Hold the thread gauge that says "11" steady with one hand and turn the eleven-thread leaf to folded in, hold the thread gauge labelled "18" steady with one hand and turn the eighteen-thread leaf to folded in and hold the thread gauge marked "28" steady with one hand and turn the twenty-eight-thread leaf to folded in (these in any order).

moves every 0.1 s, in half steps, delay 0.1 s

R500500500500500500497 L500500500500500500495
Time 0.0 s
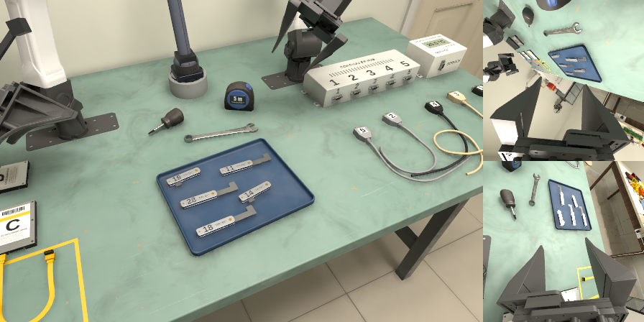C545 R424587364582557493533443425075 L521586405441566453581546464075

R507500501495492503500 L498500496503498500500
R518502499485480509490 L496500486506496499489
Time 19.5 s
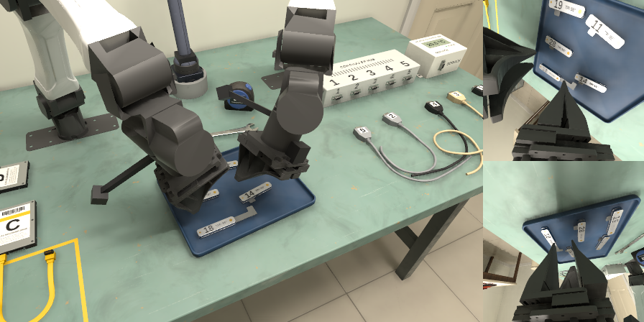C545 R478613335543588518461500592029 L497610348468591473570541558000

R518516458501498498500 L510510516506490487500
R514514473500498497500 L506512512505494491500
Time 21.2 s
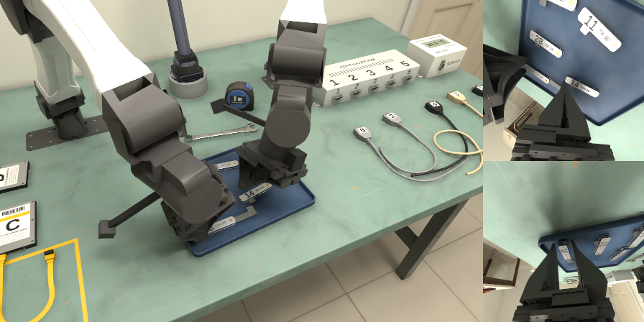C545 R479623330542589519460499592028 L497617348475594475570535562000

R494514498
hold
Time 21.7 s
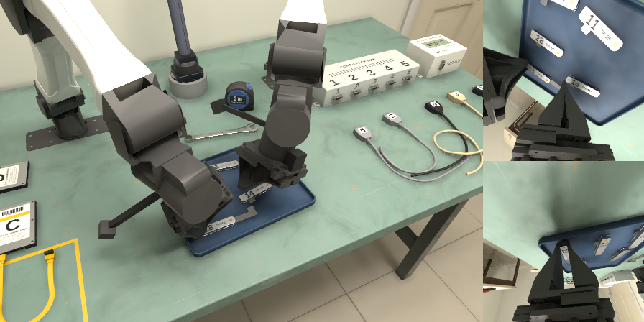C545 R479623330542589519460500592014 L497617348475594475570535562000

R502446491 L508528496501500498500
R503438490494500495500 L511532499
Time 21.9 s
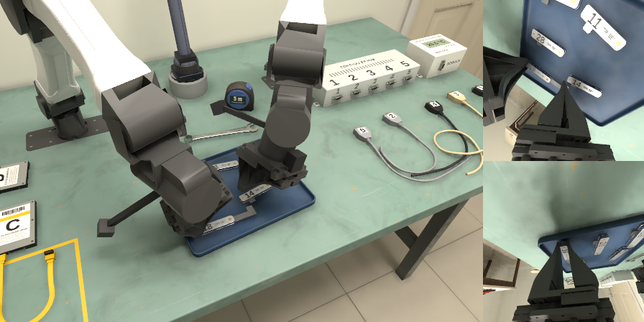C545 R478620330541589519460499592014 L498618347475593474570536562000

R505442491 L511534499
R505454491 L510530500
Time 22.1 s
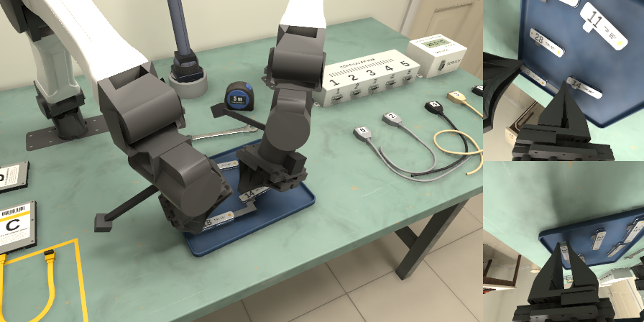C545 R478616330542589518460500592014 L498620347475593474570536562000

R503468492
L507518501
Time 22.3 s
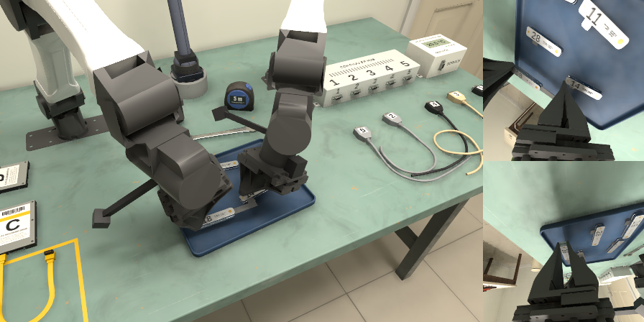C545 R479615329542589518460500592014 L498620347475593474570536562000

hold
hold
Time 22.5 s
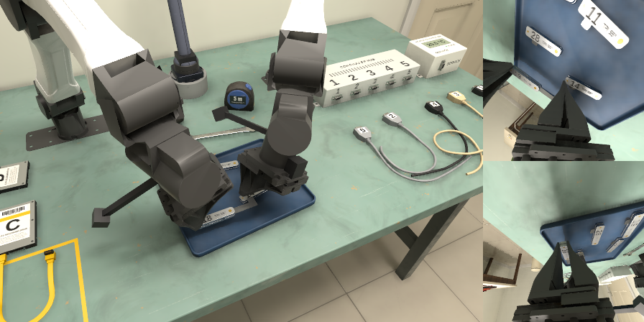C545 R479615330542589518460500592014 L499620347475593474570535562000

L508506486497504500500
R504482495 L514498473495506503500
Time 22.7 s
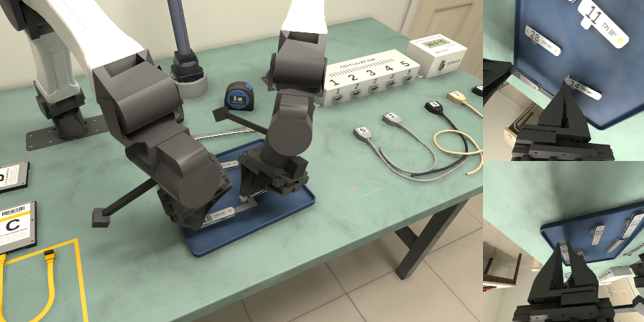C545 R479615330542589518460500592014 L499620346475593474571536561000

L518496461491506508500
R505484494 L521496458489504514500
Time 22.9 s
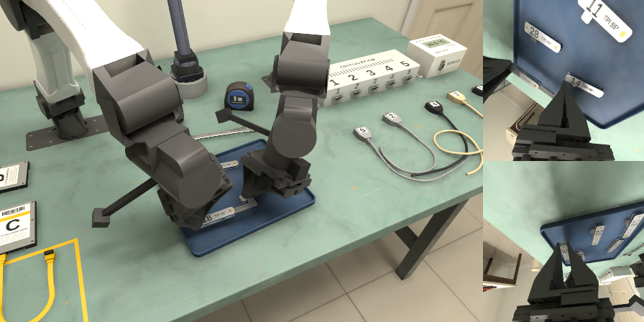C545 R479615330542589518460500592014 L500620344474593473571537560000

R505484497 L523500452488504518500
R505484497497500498500 L526500441489504520500
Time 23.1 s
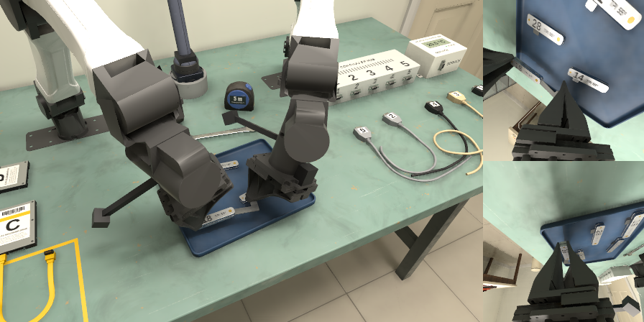C545 R479615330542589518460500592014 L502620342469591471570542558000

R506486499 L525504430491502521500
L521506425493502522500
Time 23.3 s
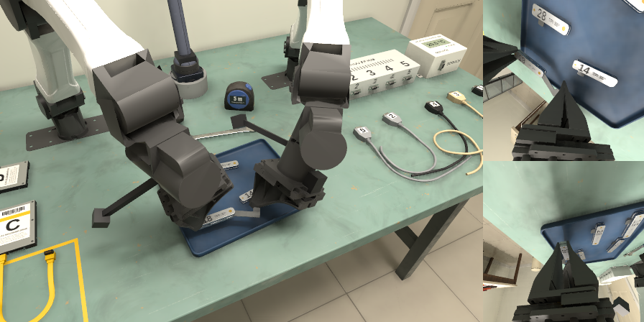C545 R479615330542589518460501592014 L504619335462587469567549556000

R507488501 L509508428496500525500
R509490502498500499500 L492508433499502524500
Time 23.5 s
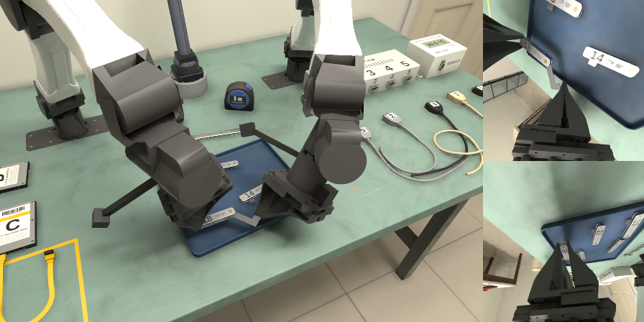C545 R479615330542589518460500592014 L504620329456584468563555555000

L465508447500504526500
L444506458499506527500
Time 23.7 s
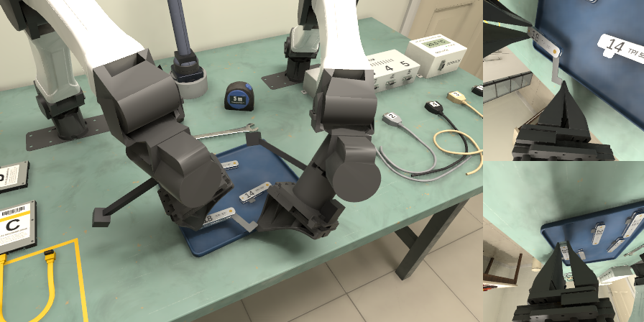C545 R479615330542589518460500592014 L502620325450580468560559554000

R508490499 L435504469500506528500
L431502478498506529500
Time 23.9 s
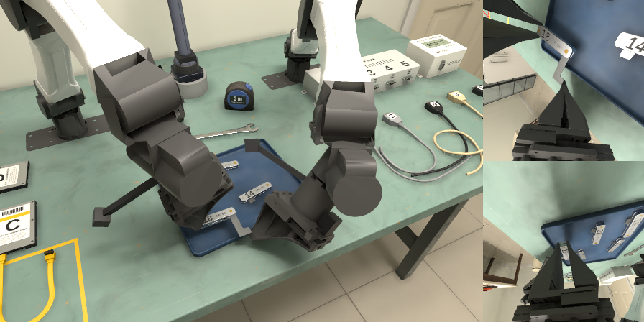C545 R479615330542589518460500592014 L499620323445578469557562554000

L426488490497508526500
L427476506497508523500
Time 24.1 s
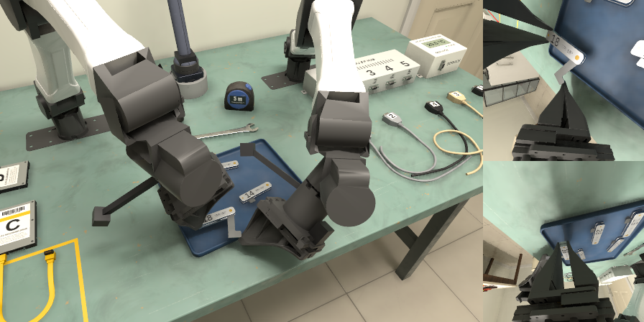C545 R479615330542589518460500592014 L493619321439573468553567552000

L430480514
L440488521500502510500
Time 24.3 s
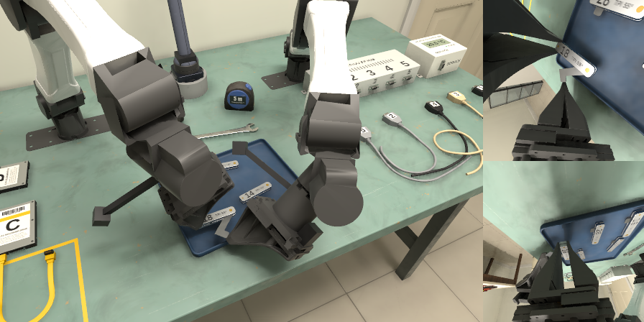C545 R479615330542589518460500592014 L488619322436571469551569551000

L453486524
L464478525
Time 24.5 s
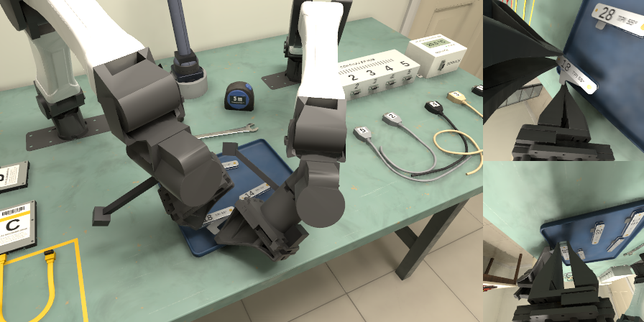C545 R479615330542589518460500592014 L484620324436570469551569552000

L475474521
L481474521
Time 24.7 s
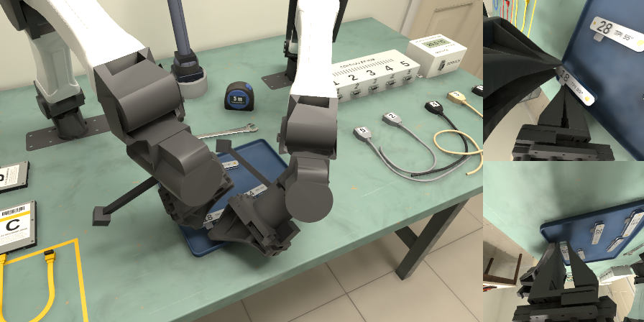C545 R479615331541589519460499592014 L483620325436570469551569552000

L485474519
L488472516
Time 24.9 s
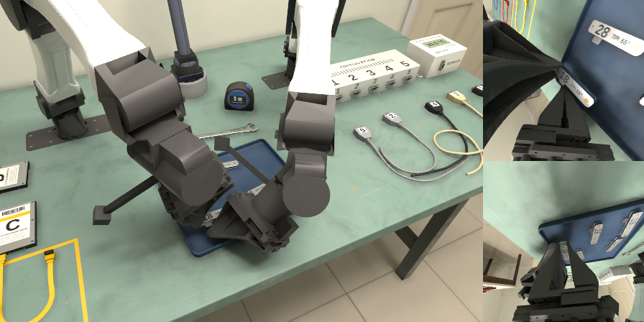C545 R479615331541589519460499592014 L483620326436570468550569552000

L507464511496504505500
R509496489 L530456504
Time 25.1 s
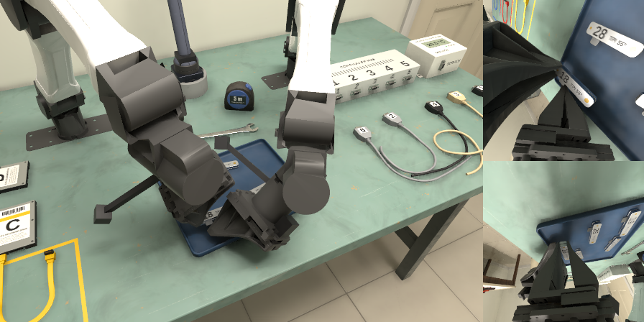C545 R479615331541589520460498592014 L484619326437570468550569552000

R504518488497500498500 L553450504495502496500
R499542489500498500500 L572446503496498486500
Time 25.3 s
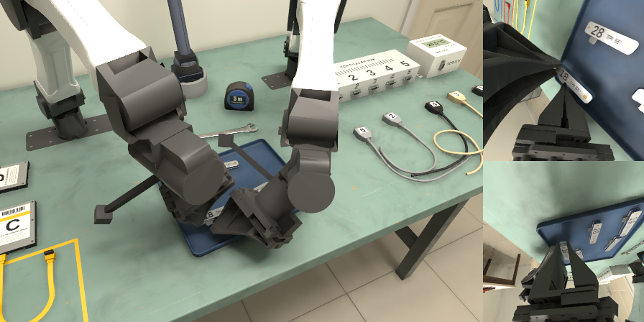C545 R480615331542589519460500592014 L488618327436571469551568552000

R497556495503496502500 L574438500491494475500
R494558498505494504500 L564440500491494470500
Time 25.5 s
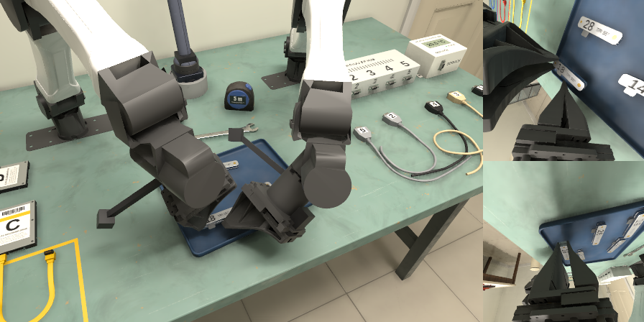C545 R480620330541589519458499591014 L495614328443575468556565552000

R494546501 L543452504494494472500
R496534502 L525464504495496481500
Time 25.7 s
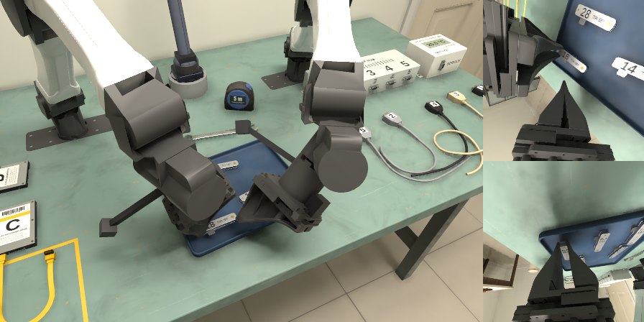C545 R479622330541589520457499590014 L497612328448579466559561552000

L513476503496498489500
L507480501
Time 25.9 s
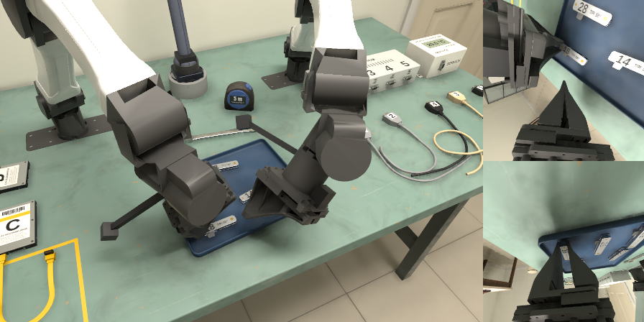C545 R479623330541589521457499590014 L499611328451580466561559553000

hold
L500480500
R497518500501498498512
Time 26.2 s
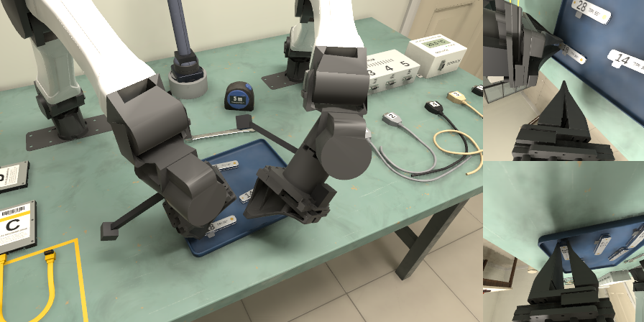C545 R479623330541589521457499590014 L499611328452581466561559553000

hold
hold
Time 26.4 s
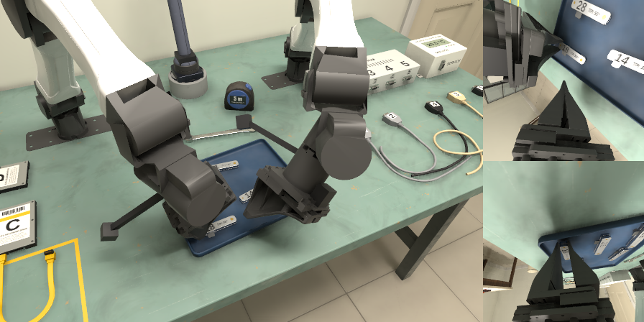C545 R479623330541589521457499590026 L499611328452581466561559553000

hold
R498510503 L502480501495500496510
R499484507495502503500 L504476511498498493508
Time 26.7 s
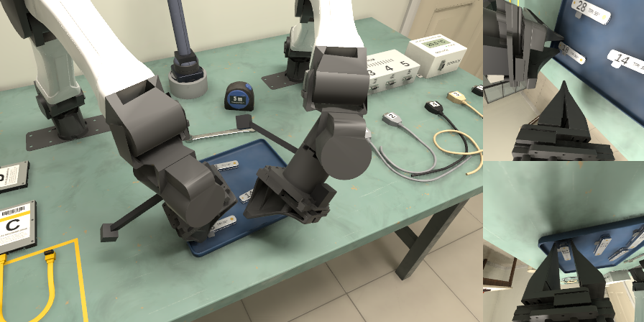C545 R480623330541589521457499590026 L499611328452581466561559553007

R498452512488504506509 L507474526500496490513
R485420522479508507500 L511466544502494484500
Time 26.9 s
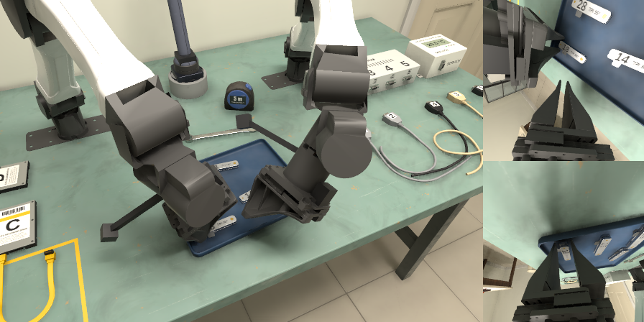C545 R480621330540590519458500591028 L500609329454582465562558553019

R471400533474508507512 L514458560503492480511
R458398540469510506500 L516450566504490475500
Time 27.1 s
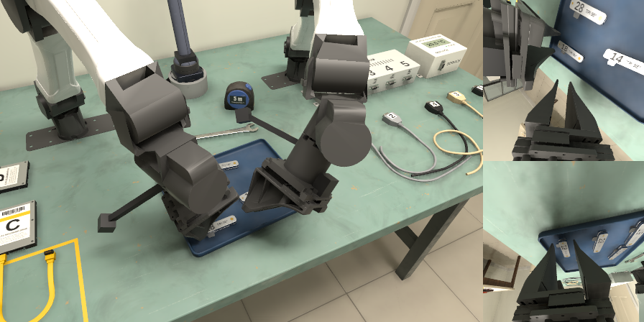C545 R478616332539591514460504591040 L501608332458583465563555554029

R449410541469512506500 L518446568504488472500
R444424545471512508500 L519450566504490472500
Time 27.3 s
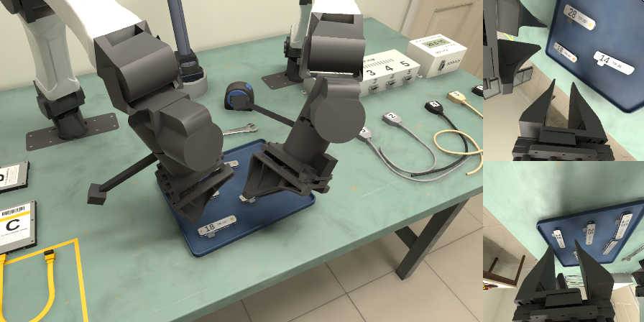C545 R474605336537593502463513592040 L502603339467587464566549557030

R444436545474512507500 L520454562504490475500
R452448538479510507500 L517462552503492480500
